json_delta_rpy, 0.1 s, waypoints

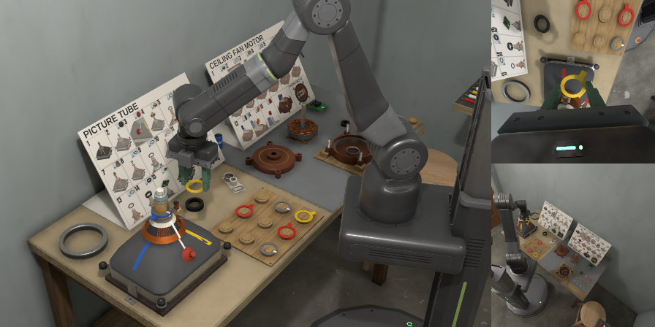R 532 115 215, 0 -1 -100, -97 24 0, 48. Base. Camera 152 1361 1198, 16 -80 -58, -98 -20 0

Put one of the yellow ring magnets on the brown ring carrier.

{"arm": {"position": {"x": 11.7, "y": 17.2, "z": 28.7}, "rotation": {"roll": 0.0, "pitch": 0.0, "yaw": -4.7}, "grip": 0.36}, "base": {"forward": -0.1, "left": 0.0, "turn_left": 0.0}}
